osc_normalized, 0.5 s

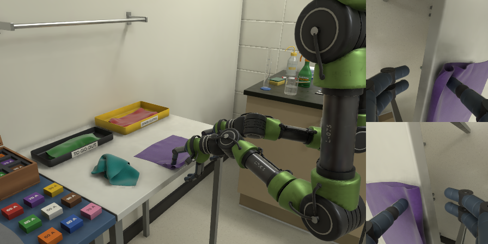R 504 -78 -4, 53 0 -85, -84 9 -53, 52, tips 0 -36 145, 12 33 146, -12 33 146. L 507 106 -4, 54 -1 -84, 84 8 54, 53, tips 0 36 145, 12 -33 146, -12 -34 147. Base. Camera -14 890 549, 51 -77 -37, -83 -56 2

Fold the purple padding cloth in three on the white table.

[-0.042, -0.004, 0.008, 0.006, -0.156, 0.006, 0.35, 0.000, 0.049, -0.003, 0.000, -0.042, 0.000, 0.000, -0.040, -0.003, -0.047, 0.006, 0.011, 0.009, -0.169, -0.009, 0.37, 0.000, -0.055, -0.002, 0.000, 0.044, -0.001, 0.000, 0.053, -0.001, 0.000, 0.000, 0.000]
